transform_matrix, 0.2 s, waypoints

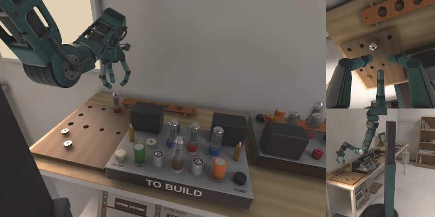R 488 -172 175, 0 -1 -100, -96 -28 0, 41, tips 0 -29 153, 25 14 152, -25 14 152. Base. Camera -251 -203 497, 83 -19 -52, -21 -98 2
matrix: 0.284 -0.959 0.005 0.488 -0.959 -0.284 -0.005 -0.172 0.006 -0.003 -1.000 0.175; gripper: 0.041; thumb: 0.000 -0.029 0.153; index: 0.025 0.014 0.152; middle: -0.025 0.014 0.152
base: 0.000 0.000 0.000

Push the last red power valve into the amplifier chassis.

matrix: 0.283 -0.959 0.009 0.514 -0.959 -0.283 -0.006 -0.169 0.008 -0.007 -1.000 0.162; index: 0.026 0.014 0.153; middle: -0.025 0.014 0.153
